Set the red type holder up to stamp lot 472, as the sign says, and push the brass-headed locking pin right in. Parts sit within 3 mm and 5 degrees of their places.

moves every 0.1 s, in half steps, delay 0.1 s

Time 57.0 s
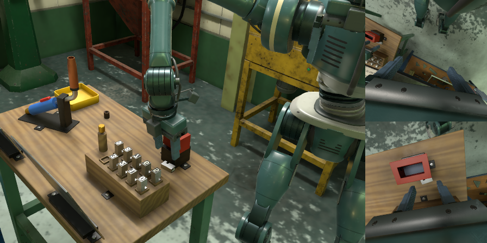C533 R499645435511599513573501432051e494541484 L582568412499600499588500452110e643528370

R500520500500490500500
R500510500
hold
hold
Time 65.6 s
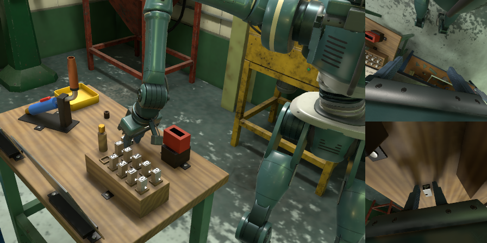C533 R471657461470590531429501429028e493544485 L582568412499600499588500452110e643528370

hold
hold
hold
R502492501
R504474501499500497500
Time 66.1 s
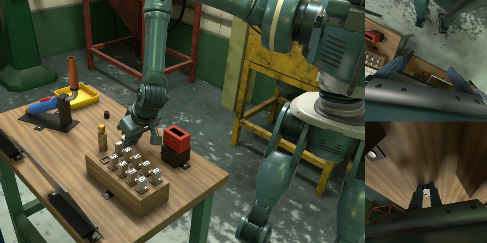C533 R471657461470590531429501430017e493544485 L582568412499600500588500452110e643528370

R504462499492500491500
R509462499482500483500e510482571
R511466499476500477500e513492587
R513468498473500474500e515500585
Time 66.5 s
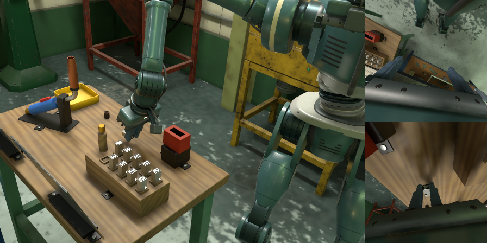C533 R472650461477594525429501430017e494541495 L582568412499600500588500452110e643528370

R516470497474500472500
R515468494475498475500
R515468494475498475500
R516466495475500475500
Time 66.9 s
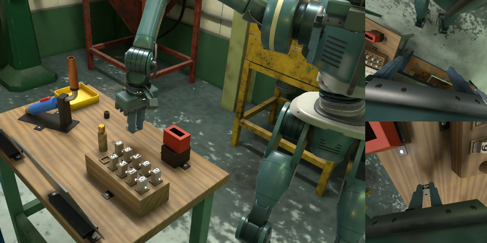C533 R476644460497600505429501429017e498541512 L582568412499600500588500452110e643528370

R518466496473500474500
R520468496473500474500
R523470495474500472500
R525472494476500473500
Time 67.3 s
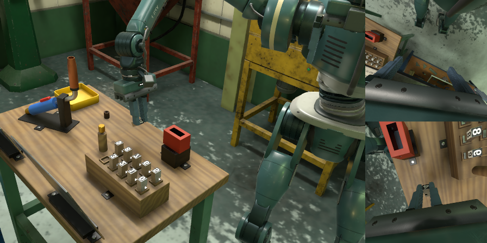C533 R480637459516598485429501429017e502540521 L582568412499600500588500452110e643528370

R525472494475500475500
R525470496473500474500
R525470496474498472500
R523474493474498472500
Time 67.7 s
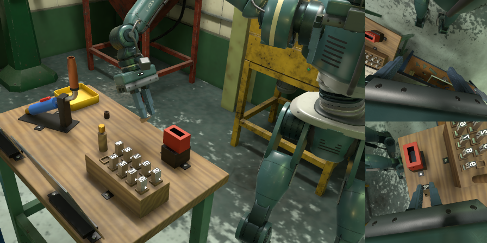C533 R485630458535588467429501429017e505541527 L582568412499600500588500452110e643528370

R524480491473500474500
R522486493473500474500
R522488493474500472500
R520492492476500473500
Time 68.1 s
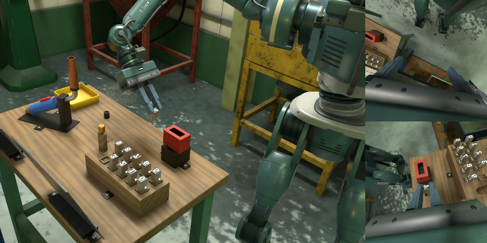C533 R490626457551570451430501429017e505546529 L582568412499600500588500452110e643528370

R518494491477500475500
R515494493479500480500
R513494494482500483500
R508496496489500488500
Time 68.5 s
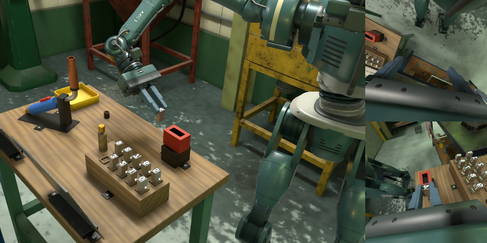C533 R494624455561552441430501429017e503551529 L582568412499600500588500452110e643528370

R504498499494500494500
R502500501
hold
hold
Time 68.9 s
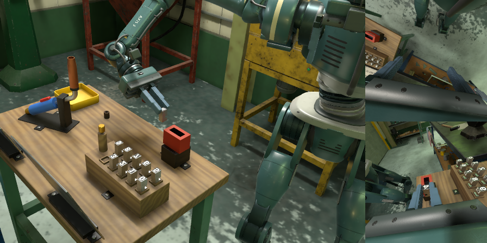C533 R495624455565543437430501429017e503553529 L582568412499600500588500452110e643528370

hold
R509500492
R518502483
R528502474
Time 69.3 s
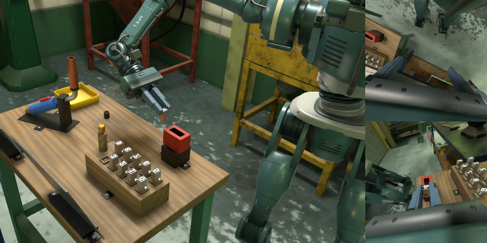C533 R496624453565543437430501429017e503553529 L582568412499600499588500452110e643528370

R533502471
R527506477
R516508484
R506506494
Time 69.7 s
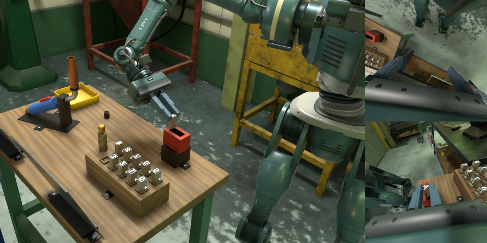C533 R502625448565543437430501429017e503553528 L582568412499600499588500452110e643528370

R503502499
hold
hold
R500504500
R500510500
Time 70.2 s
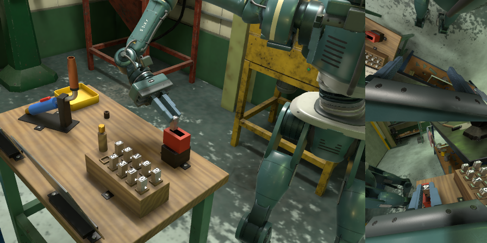C533 R503625448565543437430501429017e502554528 L582568412499600499588500452110e643528370

R500512500
R499510502
hold
hold
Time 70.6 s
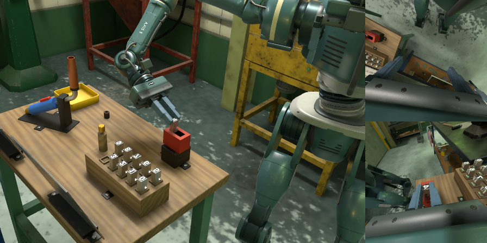C533 R503627448565543437430501429017e502555528 L582568412499600500588500452110e643528370

R500500500
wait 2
R500510500
R499520502
R497524501
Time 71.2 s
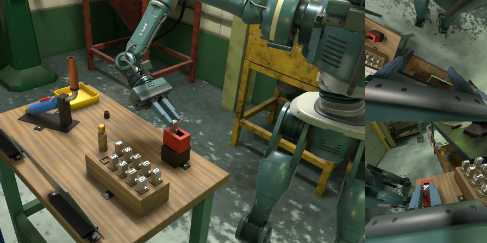C533 R503629448565543437430501429017e502556527 L582568412499600500588500452110e643528370

R497522503
R499514502
hold
hold
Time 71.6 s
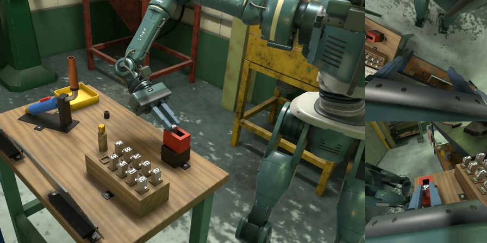C533 R503632448565542437430501429017e501558526 L582568412499600499588500452110e643528370

R499504502502500501514
hold
hold
hold
R494502498
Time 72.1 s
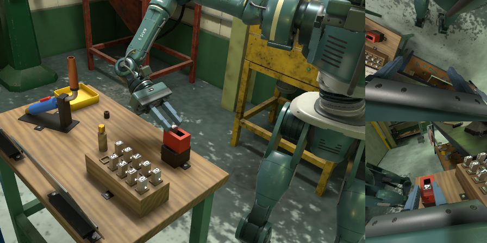C533 R503632448565542437430501428030e501558526 L582568412499600499588500452110e643528370

R495486496
R495470496503502503500
R495470490513500513500
R491482482522500522500
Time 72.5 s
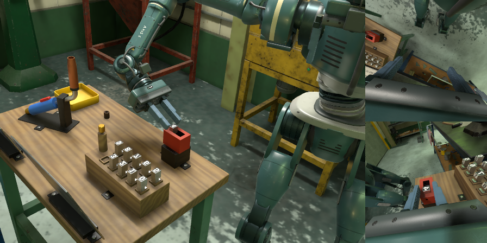C533 R502629448565544437430501429031e502556527 L582568412499600500588500452110e643528370

R486490478525500525500
R484494480525500525500
R484496480526500528500
R486496480526500528500
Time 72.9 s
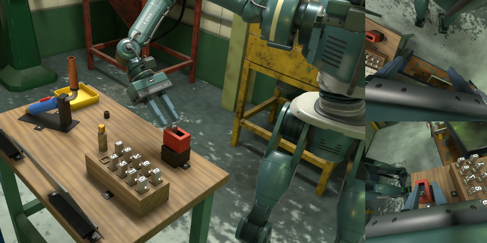C533 R500626444555565447430501429031e502552528 L582568412499600499588500452110e643528370

R484496478527500526500
R483498475527500526500
R479500469525500525500
R474502464525500525500
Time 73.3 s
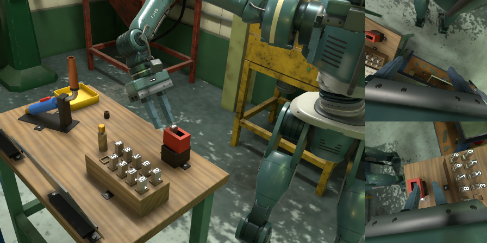C533 R496626439540584463430501428031e500554525 L582568412499600499588500452110e643528370

R469506462527502526500
R466506459526504528500
R464504456526502528500
R469506456526500528500
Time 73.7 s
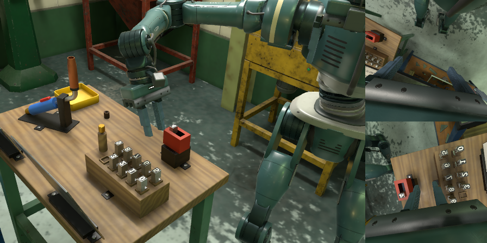C533 R490626430522595480430501429031e496578514 L582568412499600499588500452110e643528370

R471514456525500525500
R473520461521500520500
R479520468514500515500
R484518478509498510500
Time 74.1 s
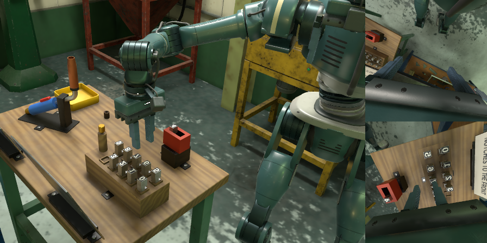C533 R483629421505600497429501429031e494590494 L582568412499600499588500452110e643528370

hold
R499504497
R500500500499500502500
hold
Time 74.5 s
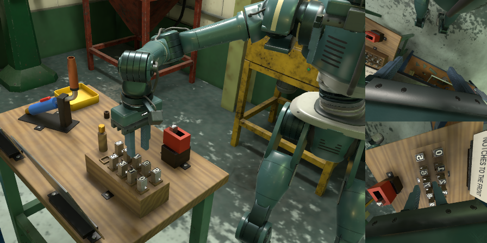C533 R481631418501600502430502429031e495592489 L582568412499600499588500452110e643528370

R500502500
R500514500
R499526497
R499528497
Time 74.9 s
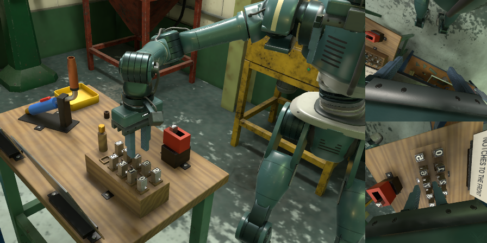C533 R481632418500600501430501429031e495592490 L582568412499600500588500452110e643528370

R501522498
R502512501
hold
hold
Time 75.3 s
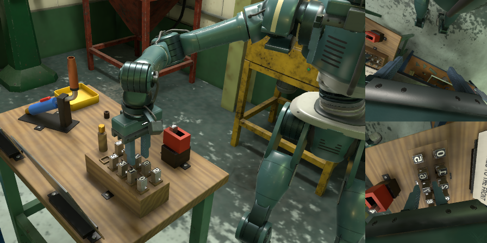C533 R482637418500600501430501429031e495594490 L582568412499600500588500452110e643528370

R500500500500500500469
hold
hold
hold
